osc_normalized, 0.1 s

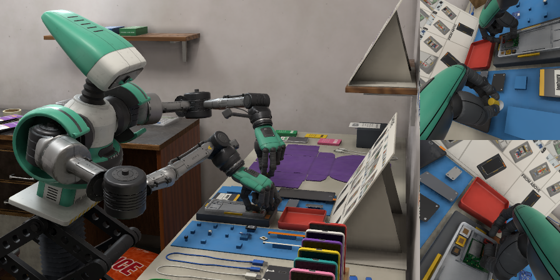R 595 -23 22, 11 0 -99, 99 -3 11, 5, tips 17 33 107, 18 62 109, 6 45 64, -10 42 58, -21 41 53. L 562 163 73, 0 -1 -100, -57 82 0, 5, tips 15 -36 125, 24 -56 126, 6 -56 125, -10 -43 56, -22 -41 51. Base. Camera 907 -1483 614, -29 92 -25, 96 29 -2

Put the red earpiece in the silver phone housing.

[-0.002, 0.000, 0.013, 0.000, 0.000, 0.000, 0.90, 0.000, 0.000, 0.000, 0.000, -0.007, -0.006, 0.000, -0.001, 0.008, 0.000, 0.000, 0.000, 0.000, 0.000, 0.000, 0.000, 0.000, 0.000, 0.000, 0.000, 0.000, 1.00, 0.000, 0.000, 0.000, 0.000, 0.000, 0.000, 0.000, 0.000, 0.000, 0.000, 0.000, 0.000, 0.000, 0.000, 0.000, 0.000, 0.000, 0.000]
